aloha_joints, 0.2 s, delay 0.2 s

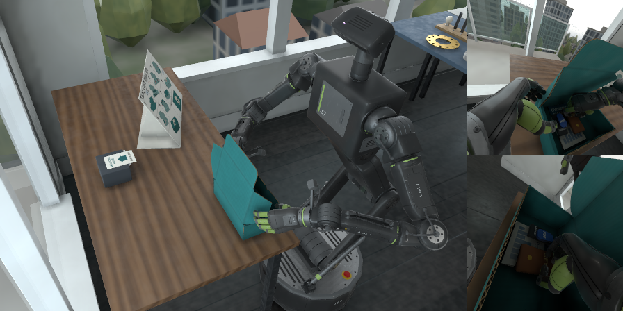R joints 35 24 -50 97 57 -67 -26, 434 -9 17, 2 2 -100, 28 96 3, 9, tips 17 29 103, 18 63 105, 6 43 70, -10 40 62, -21 40 56. L joints 5 56 -17 121 73 -39 47, 426 159 149, -1 -81 -59, -100 1 0, 63, tips 15 -10 125, 19 -89 125, 4 -85 125, -12 -85 121, -27 -87 109. Torso joints 442. Base. Camera 921 853 1134, -34 -66 -66, -90 43 3
[0.089, 0.974, -0.302, 2.111, 1.273, -0.675, 0.816, 0.65, 0.015, -0.010, 0.125, 0.019, -0.089, 0.125, 0.004, -0.085, 0.125, -0.012, -0.085, 0.121, -0.027, -0.087, 0.109, 0.604, 0.412, -0.873, 1.698, 0.995, -1.162, -0.454, 0.10, 0.017, 0.029, 0.103, 0.018, 0.063, 0.105, 0.006, 0.043, 0.070, -0.010, 0.040, 0.062, -0.021, 0.040, 0.056, 0.442, 0.000, 0.000, 0.000]

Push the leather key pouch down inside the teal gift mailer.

[0.160, 0.855, -0.372, 2.184, 1.060, -0.772, 0.989, 0.61, 0.015, -0.009, 0.125, 0.023, -0.080, 0.125, 0.004, -0.084, 0.125, -0.012, -0.085, 0.122, -0.028, -0.087, 0.109, 0.593, 0.411, -0.881, 1.677, 0.993, -1.151, -0.470, 0.13, 0.017, 0.027, 0.106, 0.017, 0.065, 0.108, 0.006, 0.043, 0.072, -0.010, 0.040, 0.064, -0.021, 0.039, 0.057, 0.442, 0.000, 0.000, 0.000]
